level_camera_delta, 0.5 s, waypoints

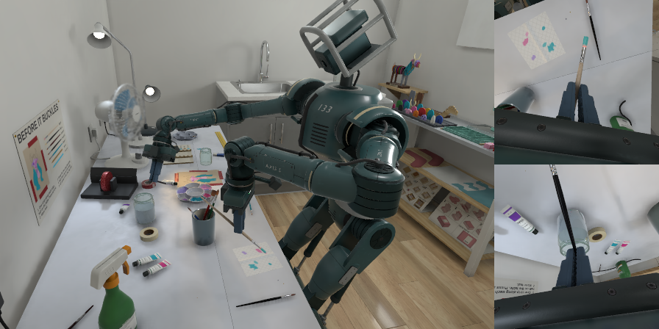R -324 544 1039, -15 83 -53, 96 0 -28, 3. L -3 485 675, 1 100 0, -29 1 -96, 7. Base. Camera 685, 1 42 91, 100 -3 0

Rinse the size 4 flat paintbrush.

R489394474442500516497 L500500500500500500493
